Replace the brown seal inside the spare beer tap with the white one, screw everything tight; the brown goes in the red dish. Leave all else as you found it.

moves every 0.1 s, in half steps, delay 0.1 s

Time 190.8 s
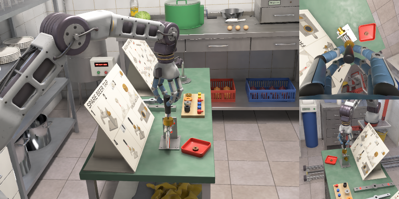C524 R509634555500600500588500453019t518483647i518517646m482517647r482483647e440554493

R500500500502378500500
R500500500502378502500
R500500500500378502500
R500500500500378500500
R500500500502378500500
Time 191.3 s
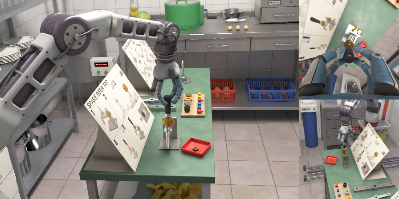C524 R509634555500600500583500556019t518483647i518517646m482517647r482483647e440554493

R500500500502378500500
R500500500500380500500
R500500500500380500500
R500502500500378500500
R500500500502378500500
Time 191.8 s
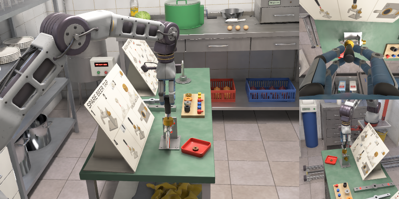C524 R509634555500600500490500600019t518483647i518517646m482517647r482483647e440554493

R498500500502378500500
R500500500500378500500
R500500500500378500500
R500500500500378500500
R500500500502378500500
